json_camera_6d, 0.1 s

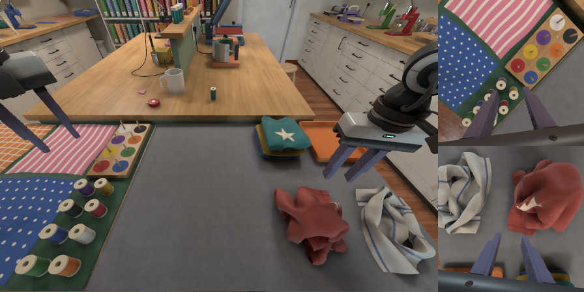R 303 72 411, 0 70 71, -98 -13 12, 42. L -368 -16 373, 0 70 72, 64 -55 54, 49. Base. Head 0 46. Camera 1257, 0 -70 -72
{"right": {"position": [0.303, 0.072, 0.411], "rotation": [-0.177, 0.701, -0.691, -0.984, -0.127, 0.123], "gripper": 0.042}, "left": {"position": [-0.368, -0.016, 0.373], "rotation": [-0.770, -0.459, 0.443, 0.638, -0.553, 0.536], "gripper": 0.049}, "base": [0.000, 0.000, 0.000], "head": [-0.001, 0.798]}

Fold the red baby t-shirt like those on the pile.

{"right": {"position": [0.308, 0.086, 0.419], "rotation": [-0.073, 0.711, -0.700, -0.997, -0.052, 0.050], "gripper": 0.042}, "left": {"position": [-0.368, -0.016, 0.374], "rotation": [-0.770, -0.459, 0.442, 0.637, -0.553, 0.536], "gripper": 0.049}, "base": [0.000, 0.000, 0.000], "head": [-0.001, 0.800]}
